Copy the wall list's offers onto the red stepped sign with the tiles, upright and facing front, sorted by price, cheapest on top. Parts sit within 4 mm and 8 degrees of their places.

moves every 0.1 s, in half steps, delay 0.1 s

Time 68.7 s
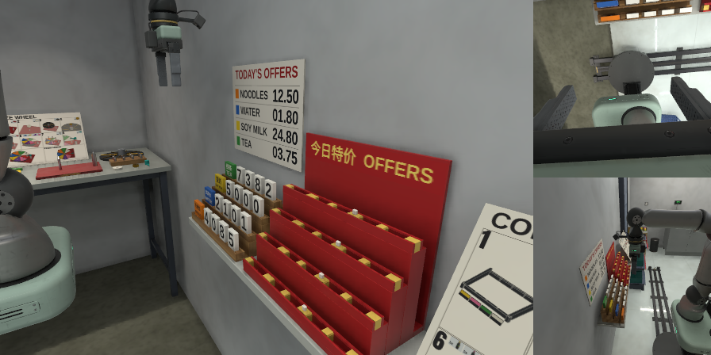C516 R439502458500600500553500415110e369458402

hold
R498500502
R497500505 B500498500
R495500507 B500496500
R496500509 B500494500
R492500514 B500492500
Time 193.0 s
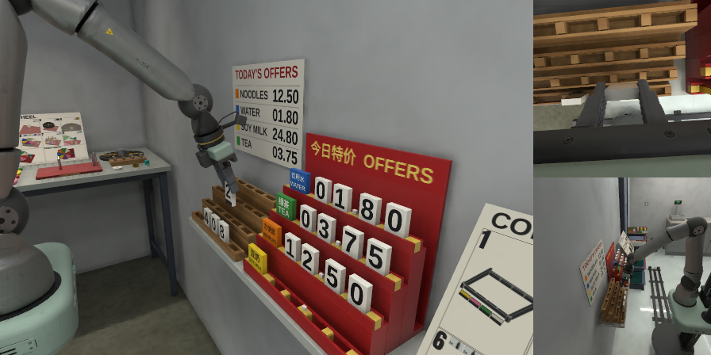C516 R480565437529594519553500415035e396461391

R546502406
R544504409
R544504409
R546504408
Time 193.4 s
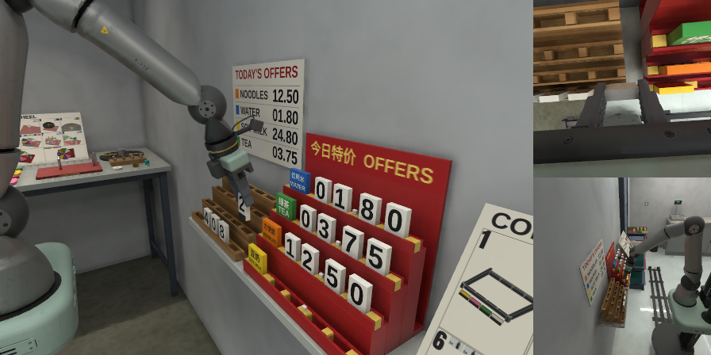C516 R489566419529594519553500415035e399461388

R546504406
R544506407
R543516411
R544528415e552518505
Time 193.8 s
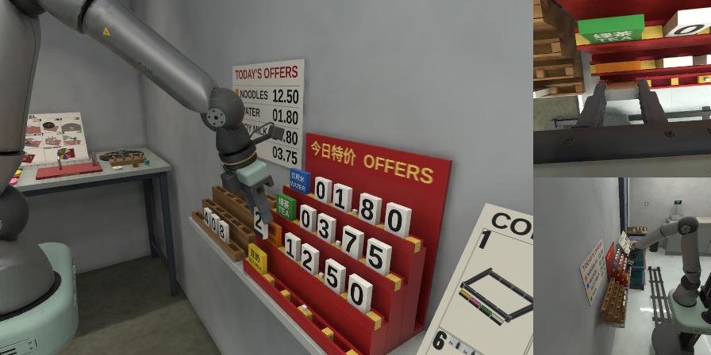C516 R499567398529594519553500415035e405462386

R534542431
R520556456
R510556476
R504544491
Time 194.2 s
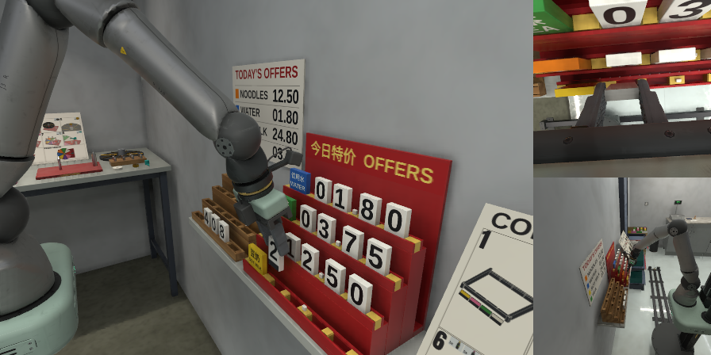C516 R506579385529594518553500415035e419467387

R500526500
R498512502
hold
hold
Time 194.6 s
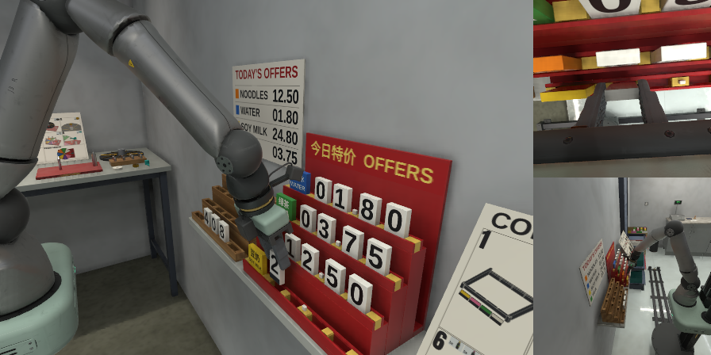C516 R506582385529594518553500415035e421468387

hold
R500506500
R500516500
R502524500
R502526500
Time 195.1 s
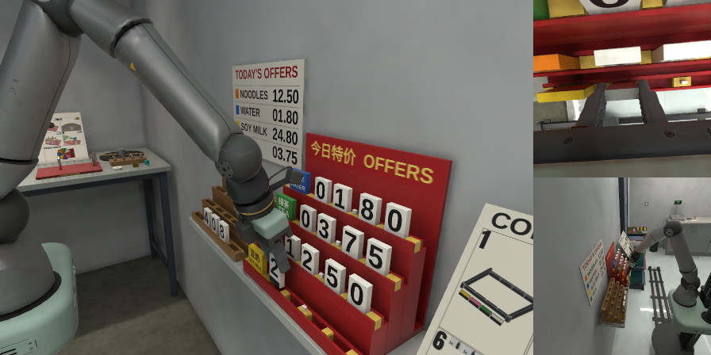C516 R506585385529594518553500415035e422469387

R500524500
R500516500
R500508500
hold
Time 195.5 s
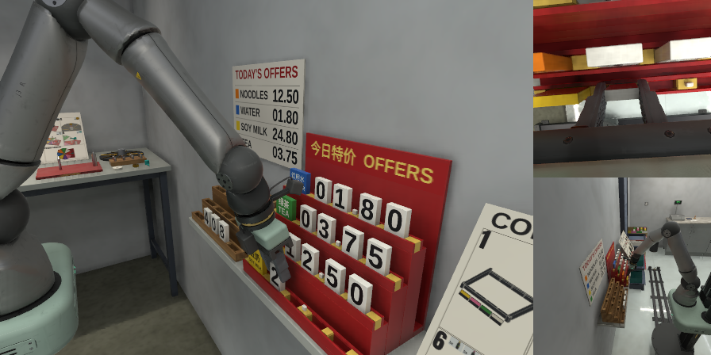C516 R506589385529594518553500415035e426470387

hold
R500500500500500500510
R500500500500500500509
hold
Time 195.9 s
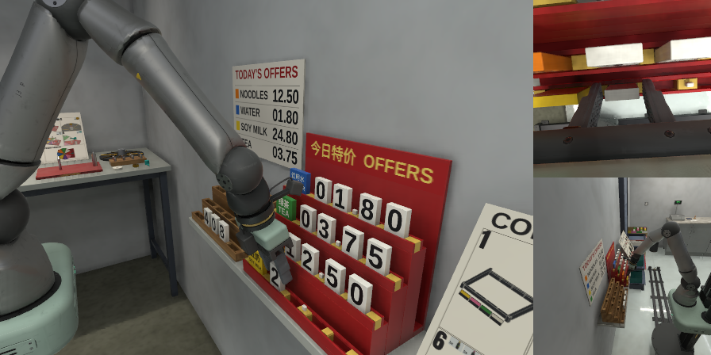C516 R506589385529594518553500415045e426470387

hold
R500496500
R500474500
R498448502
R495422507
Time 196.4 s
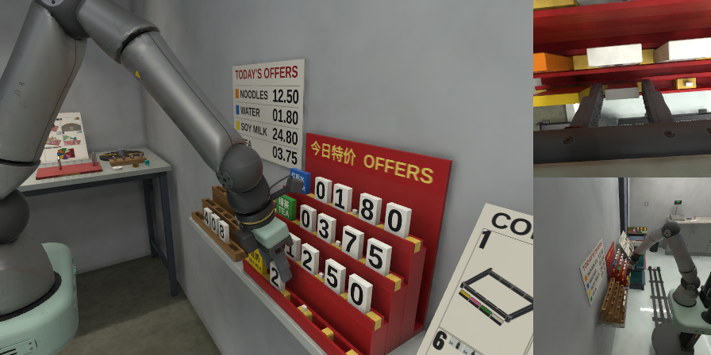C516 R506585385529594518553500415044e422468387

R491412516
R473426541
R458450569
R450474584
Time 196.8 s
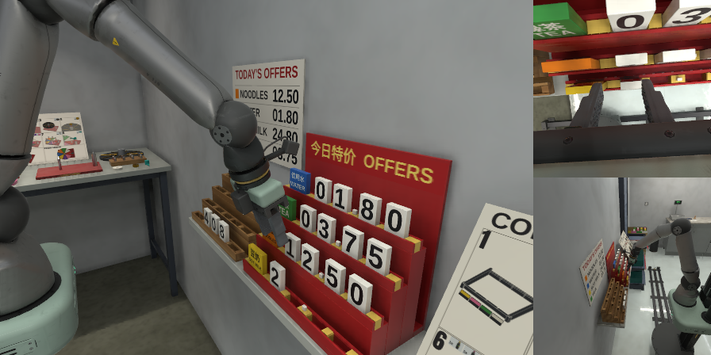C516 R503570389529594518553500415044e411464386

R447490587
R445498589
R445500589
R445502589
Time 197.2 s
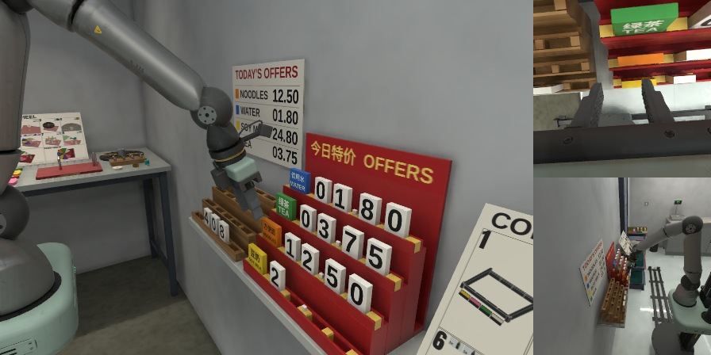C516 R489566411529594518553500415044e398460386

R445502589
R445502587
R445502589
R445502589
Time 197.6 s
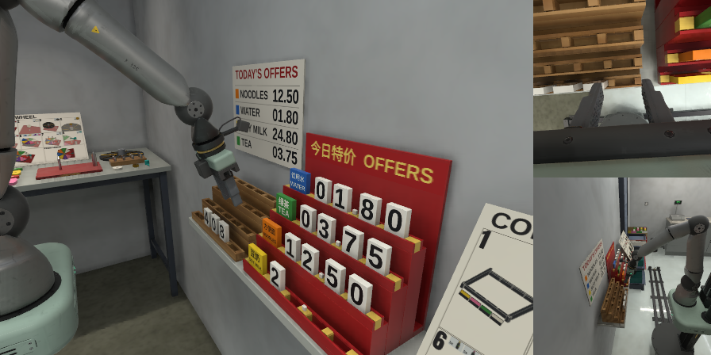C516 R477567430529594518553500415044e393460387

R445504589
R447512587
R448524583
R456548569e504510556
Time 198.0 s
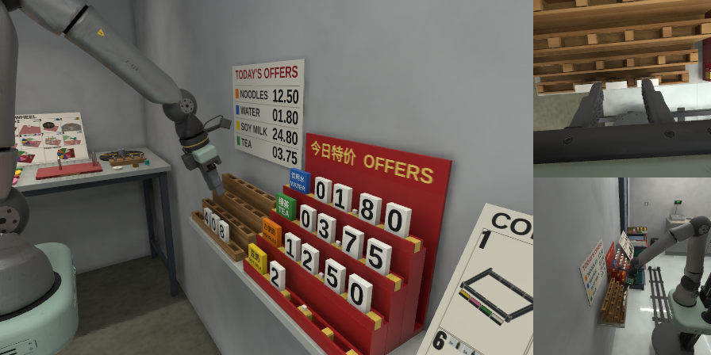C516 R466568448529594518553500415044e392460390

R468570550
R483578528
R495572507
R500554498
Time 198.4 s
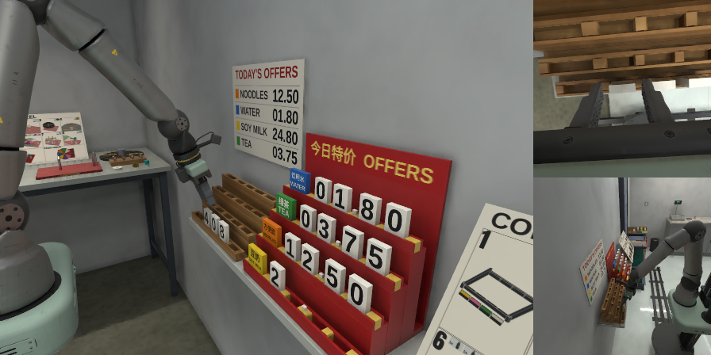C516 R459582459529594518553500415044e395463404

R500538500
R500520500
hold
hold
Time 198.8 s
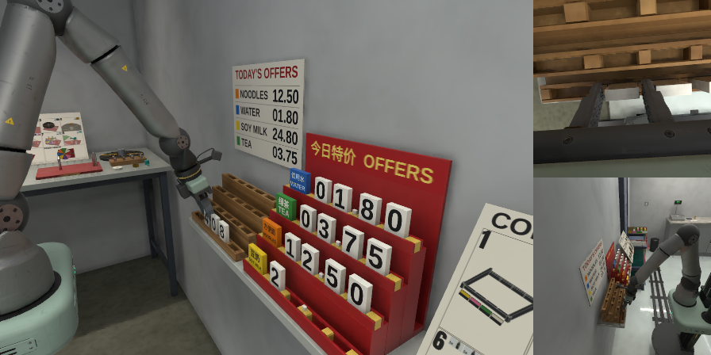C516 R459591459529594518553500415044e398466410

R500500498500498500482
hold
R500500500
hold
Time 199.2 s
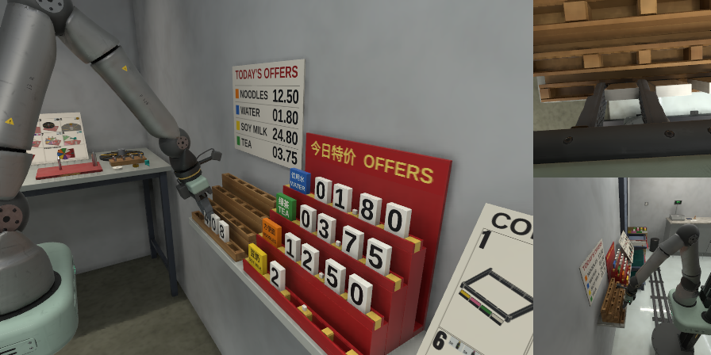C516 R459591459529594519554500416035e398466409

R500494500
R500472500
R502444500
R504418491
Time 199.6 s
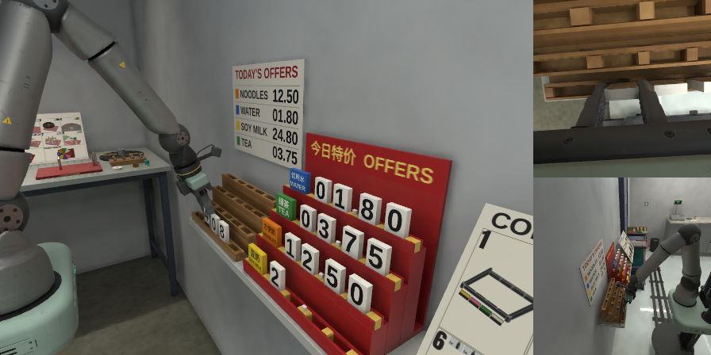C516 R459586459529594519554500416035e397465408

R514408477
R532424452
R548452426
R555474413
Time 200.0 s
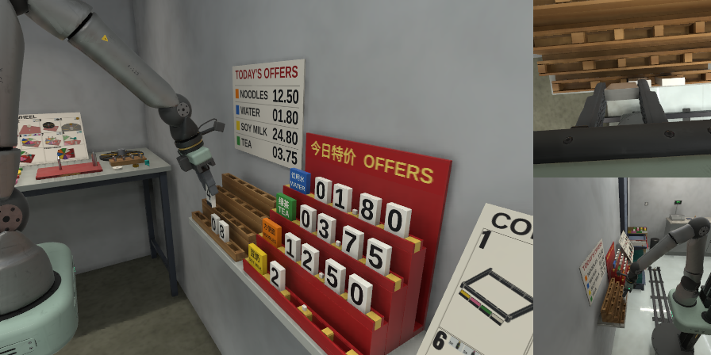C516 R464569451529594519554500416035e392461394

R557488408
R558496406
R558498406
R558498406
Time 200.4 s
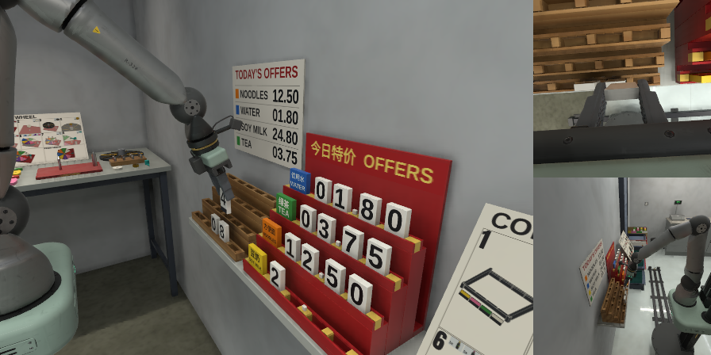C516 R477566431529594519554500416035e393460387

R558498406
R558496406
R558498406
R559498408
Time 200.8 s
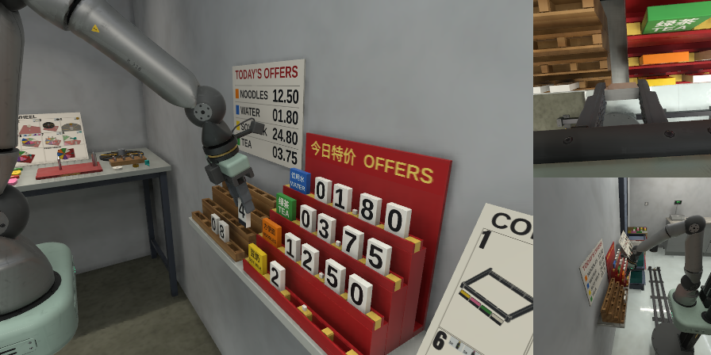C516 R490566410528594519554500416035e398460385

R559498408
R558500406
R556504406e554518505
R555518411
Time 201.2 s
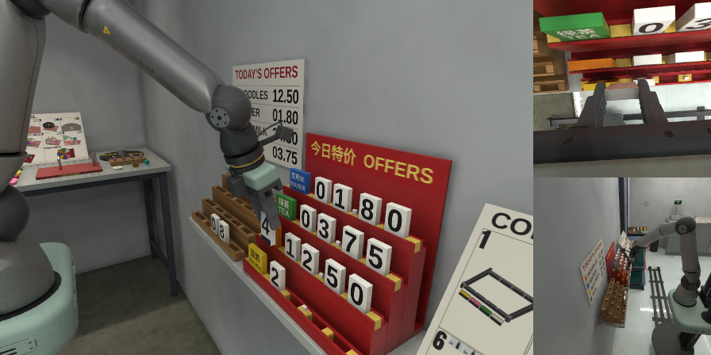C516 R503566389528594519554500416035e408463385

R550534420
R536554441
R519566468
R506558491
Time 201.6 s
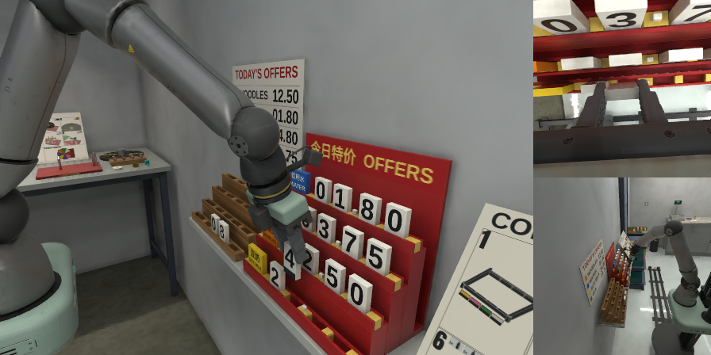C516 R513577374528594519554500416035e425470385

R502540498
R500520500
hold
hold
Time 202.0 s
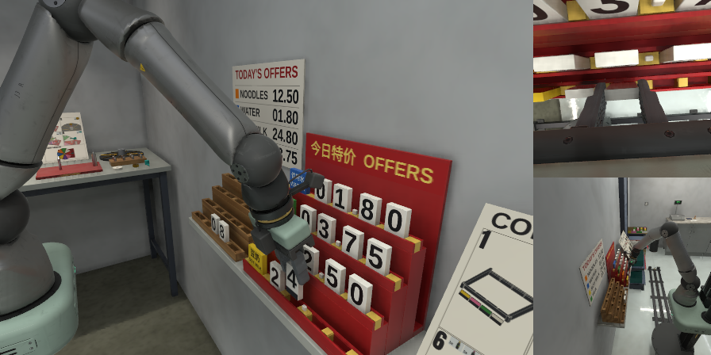C516 R513582373529594519554500416035e428471384

hold
R498508500
R498518500
R498524500
R500526500
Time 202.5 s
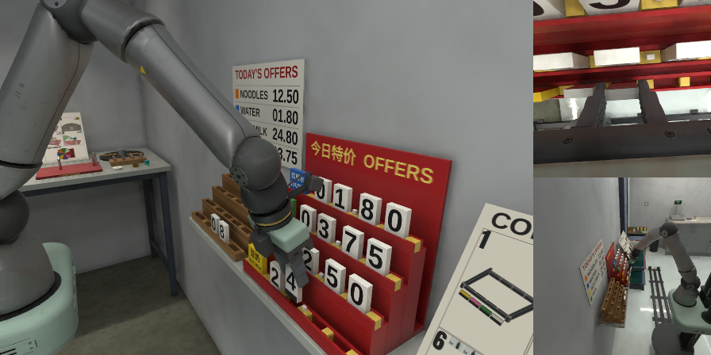C516 R513585373529594518554500416035e430472384

R500522500
R500516500
R500508500
hold
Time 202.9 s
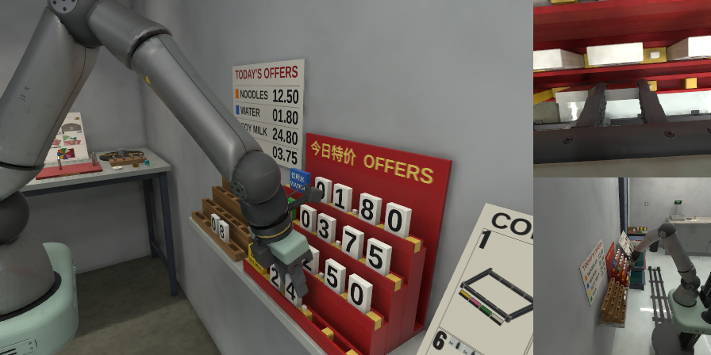C516 R513589373529594519554500416035e432474384

hold
R500502500500500500510
R500502500500500500509
hold
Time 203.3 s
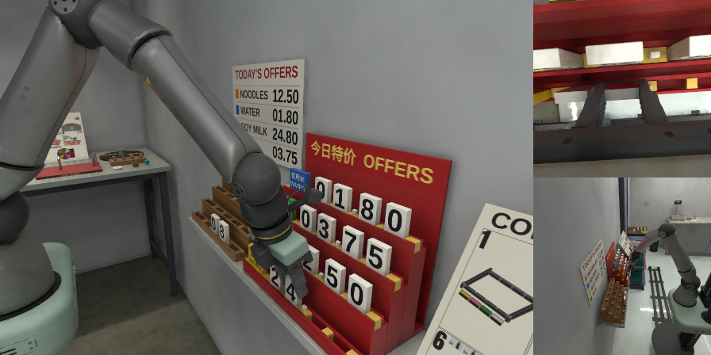C516 R513589373529594519554500416045e432474384

hold
R500494500
R500472500
R500448502
R497422509
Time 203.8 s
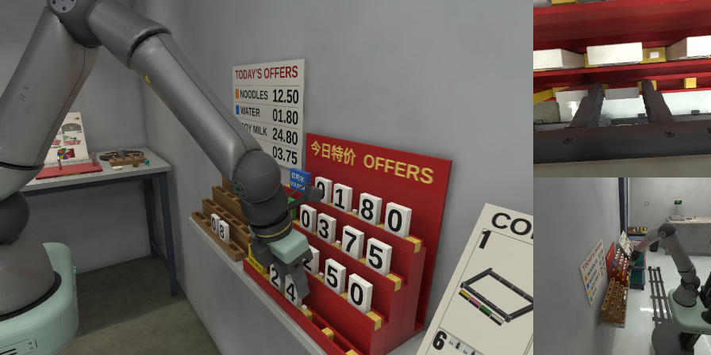C516 R513585373529594519554500416044e429472384

R489412516
R473424541
R460448568
R450472584
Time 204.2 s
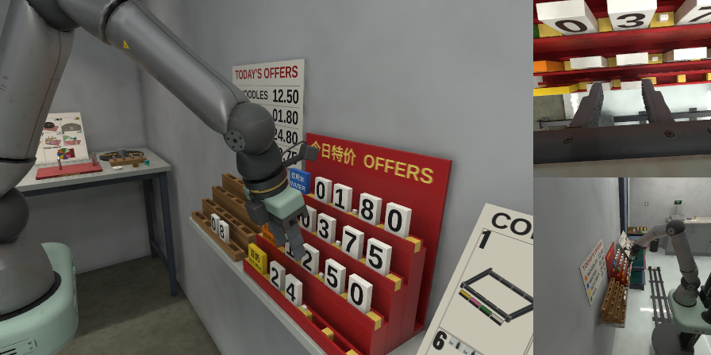C516 R510570378529594519554500416044e418466385

R447488587
R445496589
R443498590
R445498589
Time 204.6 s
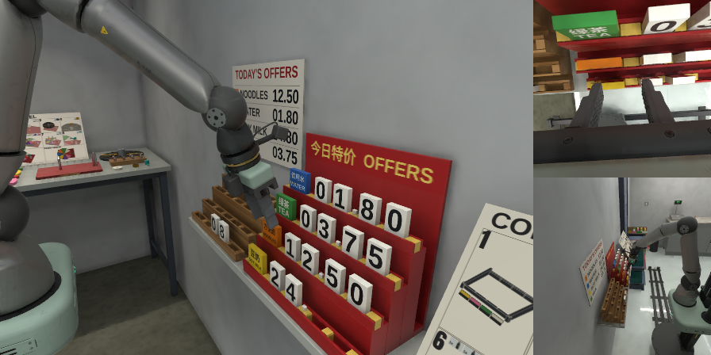C516 R496566400529594518554500416044e402461385

R445498589
R445500589
R445504589
R447514587
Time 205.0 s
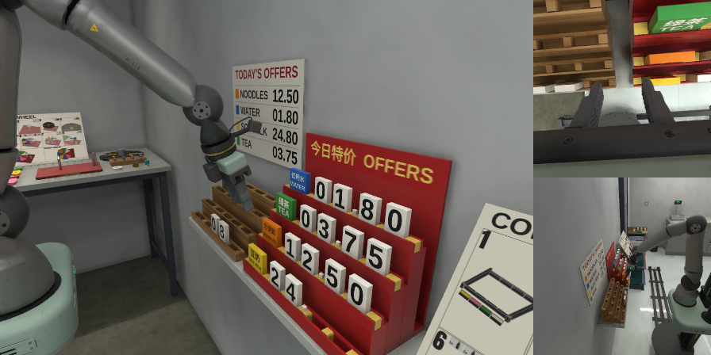C516 R484566419529594518554500416044e395460385

R450526582
R461552564
R475576541e524514557
R487582521e535518557
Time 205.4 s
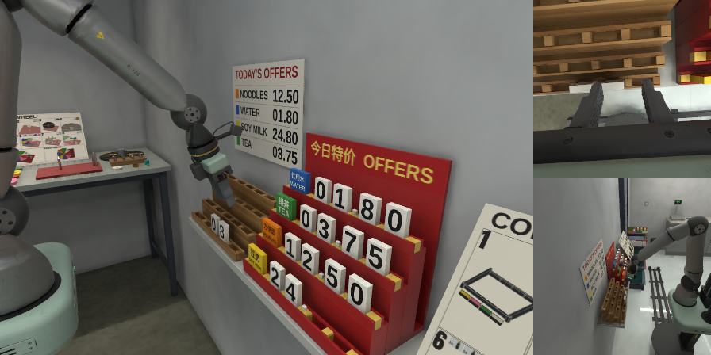C516 R475572434529594518554500416044e396460390

R495574507500500500500
R501556496
R500538498
R498520500
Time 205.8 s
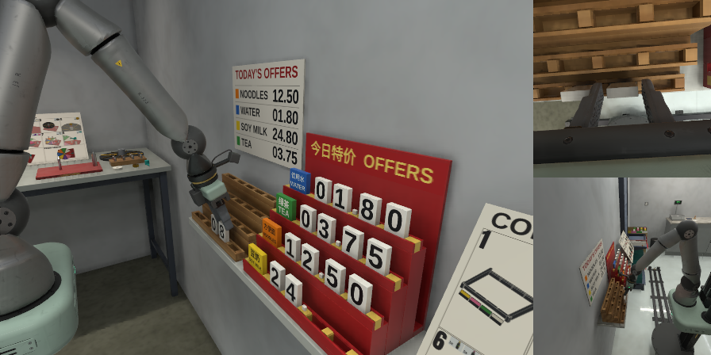C516 R473589437529594518554500416044e405465401

R500506500
hold
hold
R500500500500500500482
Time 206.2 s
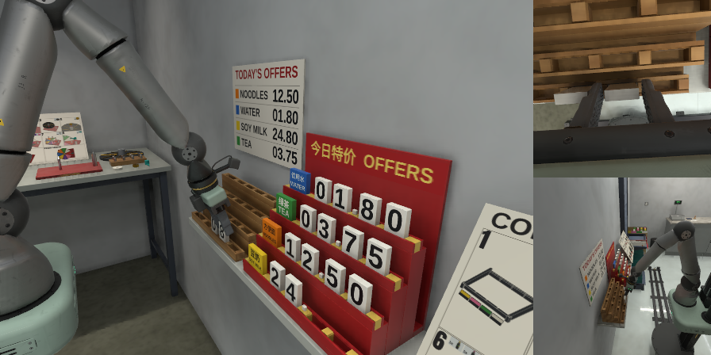C516 R473591437529594518554500416044e405465401

hold
hold
hold
R500496500
R500472500
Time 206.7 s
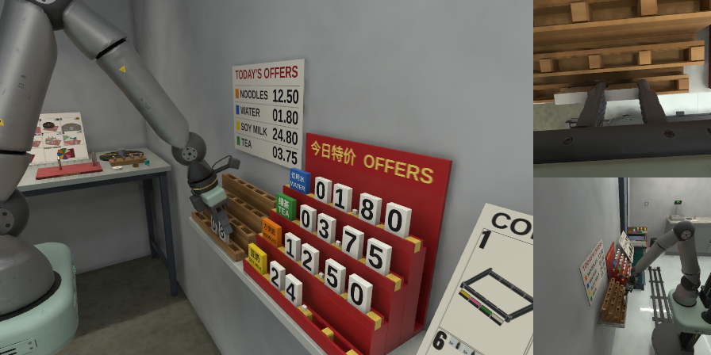C516 R473591437529594518554500416035e405465401

R502446498
R511428482
R524422465
R536438441
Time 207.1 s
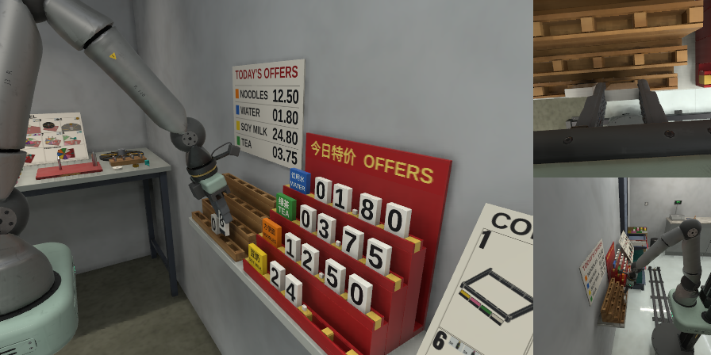C516 R474580435529594518554500416035e399462395

R549462422
R555480413
R557490410
R557494408
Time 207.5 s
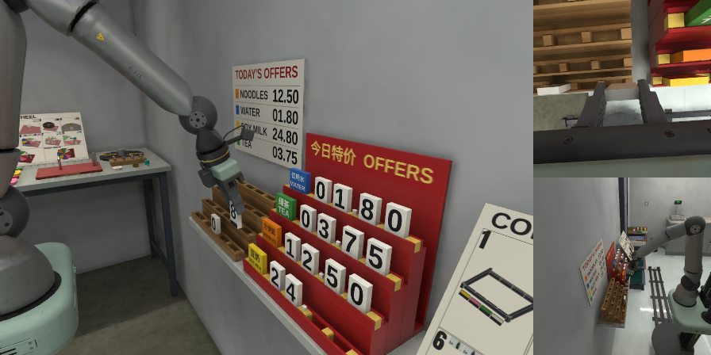C516 R486570417529594519554500416035e400461387

R557496408
R555496409
R555496411
R557494410
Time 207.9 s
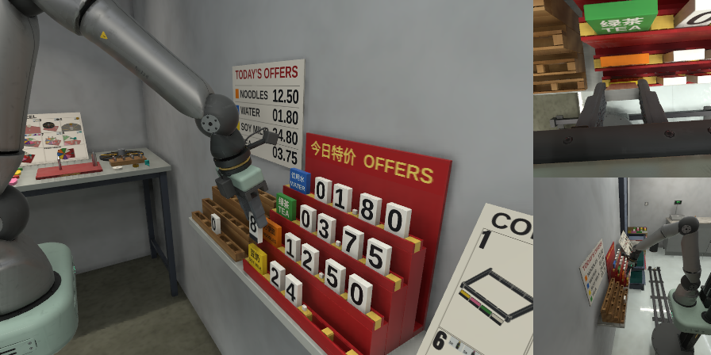C516 R498569396528594519554500416035e408463386

R557494410
R557498408
R557502410e557524492
R555512413
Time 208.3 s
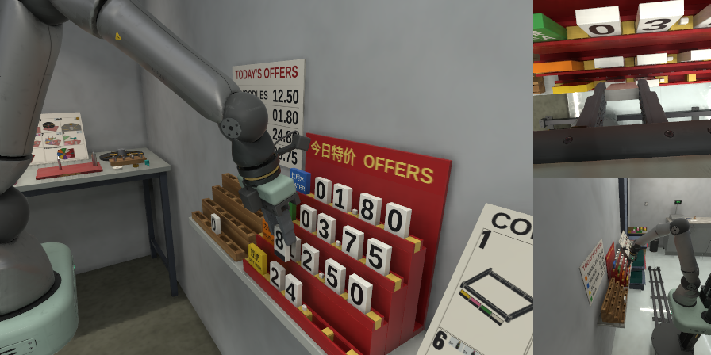C516 R510568379528594518554500416035e417466384

R550524420
R536544439
R522556464
R511552484
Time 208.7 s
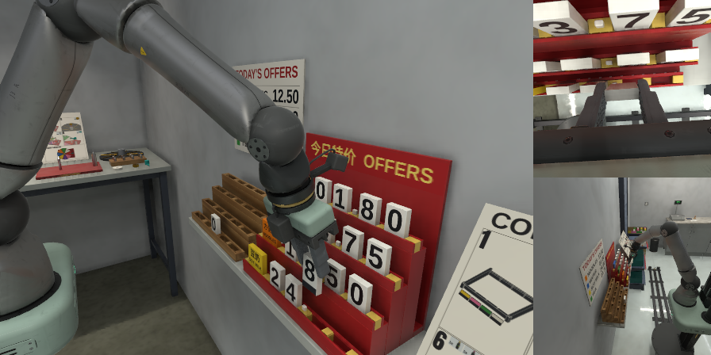C516 R521576361528594519554500416035e433474380

R503538495
R498520500
hold
hold
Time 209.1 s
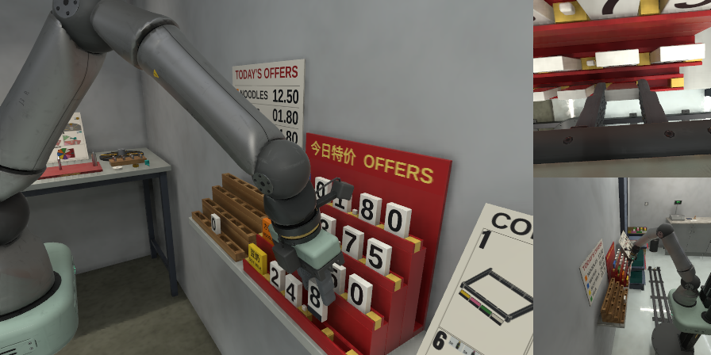C516 R522582360529594518554500416035e436476379

hold
R500508500
R500516500
R500524500
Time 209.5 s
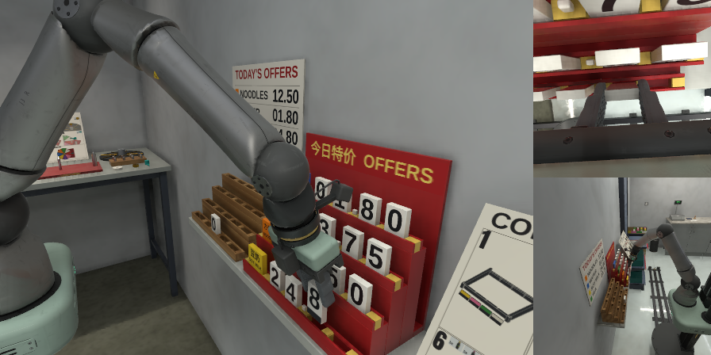C516 R521584360529594518554500416035e436476379

R500526500
R500524500
R500516500
R500508500
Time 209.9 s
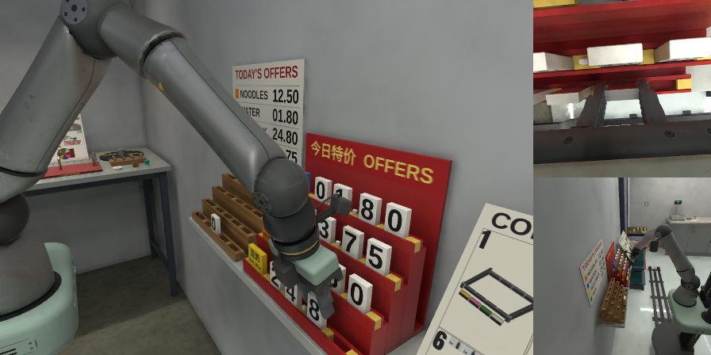C516 R521589360529594518554500416035e439478378

hold
hold
R500502502500500500510
R500502502500500500509
hold
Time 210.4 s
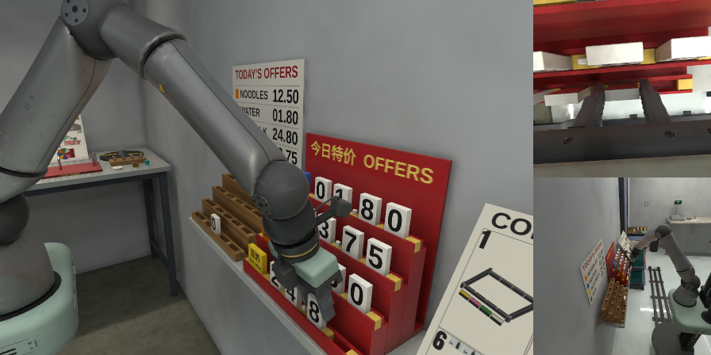C516 R522589360529594519554500416045e439478378

hold
R500484500
R500458500
R496430503
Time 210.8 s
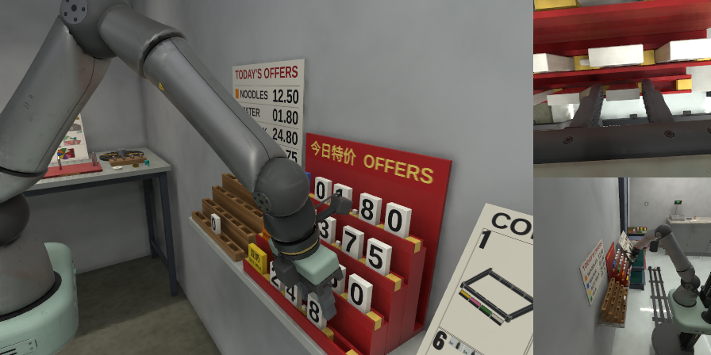C516 R522587360529594519554500416044e439478378

R494412511
R481416532e445466524
R462440560
R450466582
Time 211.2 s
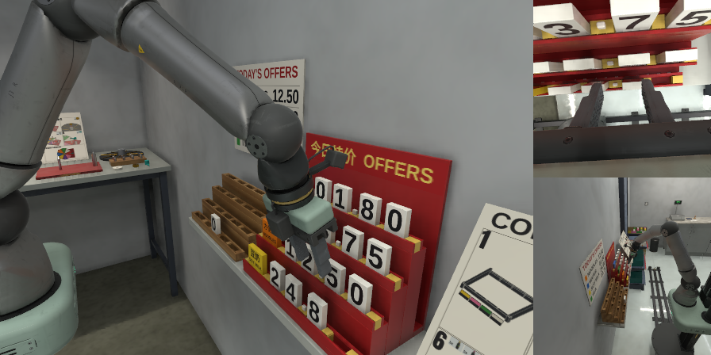C516 R518570365529594518554500416044e429471381

R445484587
R445494591
R443500592
R443502592
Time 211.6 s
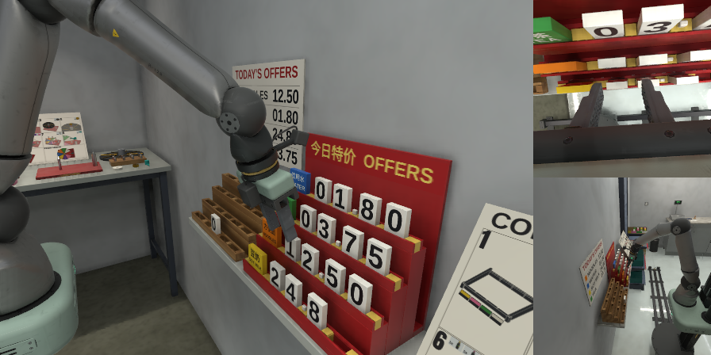C516 R504566387529594518554500416044e411464385

R443502592
R443502592
R443502592
R443502592
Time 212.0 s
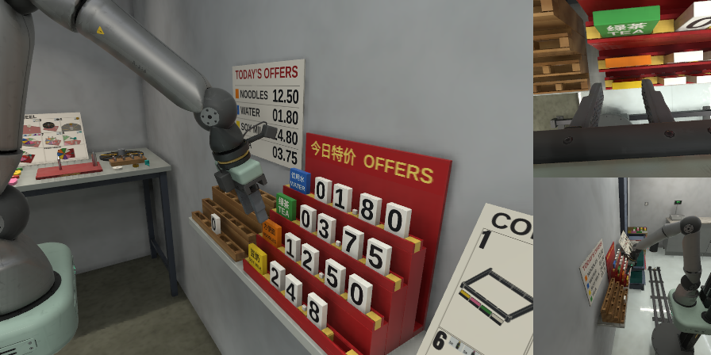C516 R493567405529594518554500416044e403461386

R443500592
R443500592
R443502592
R443508592
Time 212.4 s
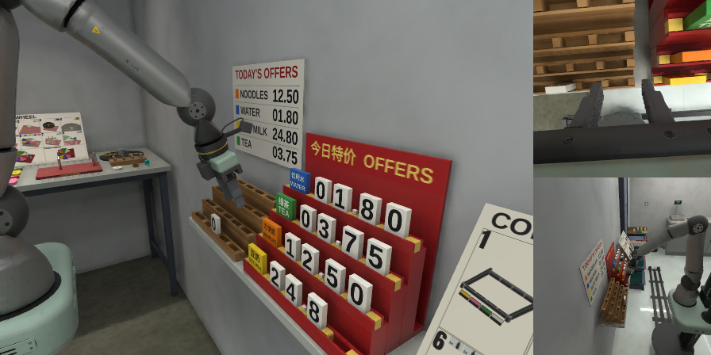C516 R480567425529594518554500416044e395460386

R445514589
R450532580
R459558566
R473574543
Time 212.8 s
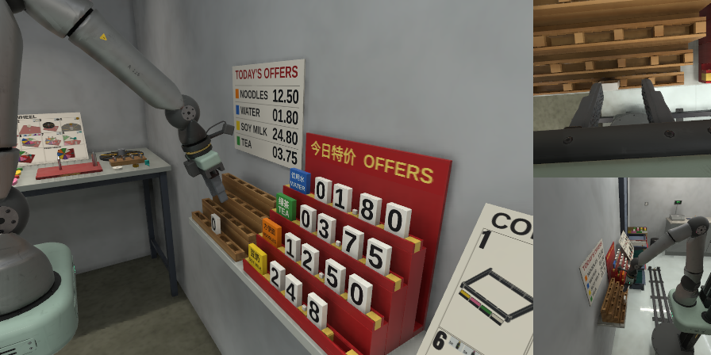C516 R469572444529594518554500416044e394460391

R487578519
R496566503
R500550498
R500530498
